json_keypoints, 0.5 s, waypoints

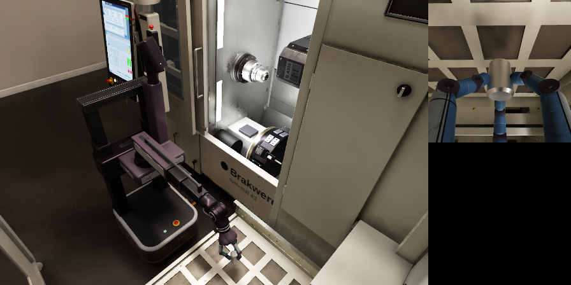R 811 -8 121, 48 0 -88, 45 86 24, 36, tips 0 -25 146, 23 13 146, -22 13 146. Camera 1235 -539 1363, -57 53 -63, 68 74 1
{"arm": {"points": [753.3, -7.7, 225.9, 798.9, -32.2, 114.1, 823.8, 15.7, 127.5], "thumb": [0.0, -25.0, 145.9], "index": [23.2, 12.9, 146.2], "middle": [-22.2, 13.4, 146.1]}}

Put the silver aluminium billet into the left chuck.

{"arm": {"points": [753.8, -7.6, 353.5, 802.3, -25.9, 243.3, 820.6, 9.5, 253.2], "thumb": [0.0, -4.9, 136.1], "index": [-4.1, -2.7, 130.2], "middle": [2.8, -1.6, 132.1]}}
